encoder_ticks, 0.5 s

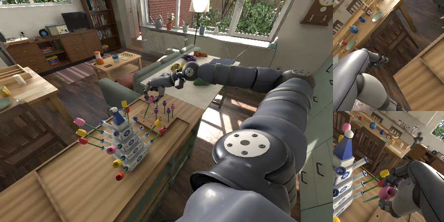R joints 59 95 -62 115 112 -31 -14, 491 -350 335, 24 29 -93, 85 40 34, 19, tips 15 28 124, 24 63 125, 6 62 126, -10 42 56, -22 41 51. L joints 81 58 -47 109 69 -99 41, 534 295 454, 0 0 -100, -100 0 0, 96, tips 15 12 123, 21 -106 124, 4 -106 125, -13 -107 122, -28 -104 102. Torso joints 825. Base. Head -46 43. Camera 108 -60 702, 51 -52 -68, -72 -70 0
2717,3123,1344,3362,3317,1697,1883,19,15,28,124,24,63,125,6,62,126,-10,42,56,-22,41,51,2970,2707,1512,3290,2835,926,2512,96,15,12,123,21,-106,124,4,-106,125,-13,-107,122,-28,-104,102,825,0,0,2048,1527,2537

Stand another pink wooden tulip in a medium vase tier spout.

2900,3313,1114,3519,3707,1789,1513,4,16,45,119,23,55,123,6,53,122,-10,42,57,-21,41,51,2971,2705,1511,3287,2834,926,2511,96,15,12,123,21,-106,124,4,-106,125,-13,-107,122,-28,-104,102,825,0,0,2048,1528,2537
